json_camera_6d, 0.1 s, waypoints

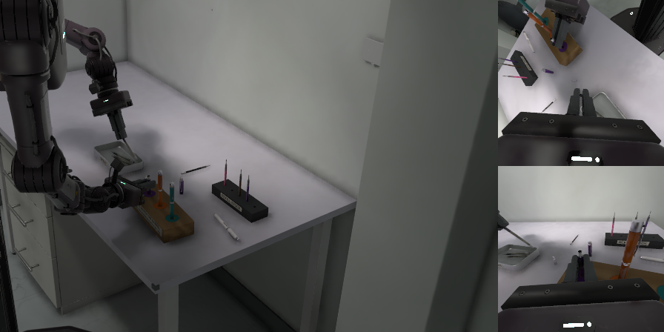R -279 49 1785, 55 -18 82, 82 32 -48, 9. L -377 -91 1887, 29 96 7, -92 25 29, 5. Base. Camera 998, 6 -87 -48
{"right": {"position": [-0.279, 0.049, 1.785], "rotation": [0.174, -0.931, -0.321, 0.820, 0.317, -0.477], "gripper": 0.009}, "left": {"position": [-0.377, -0.091, 1.887], "rotation": [-0.260, 0.152, -0.954, -0.922, 0.254, 0.292], "gripper": 0.005}, "base": [0.000, 0.000, 0.000]}

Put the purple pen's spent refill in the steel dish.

{"right": {"position": [-0.279, 0.049, 1.785], "rotation": [0.173, -0.931, -0.321, 0.821, 0.316, -0.475], "gripper": 0.000}, "left": {"position": [-0.402, -0.094, 1.940], "rotation": [-0.679, 0.330, -0.656, -0.627, 0.205, 0.752], "gripper": 0.000}, "base": [0.000, 0.000, 0.000]}
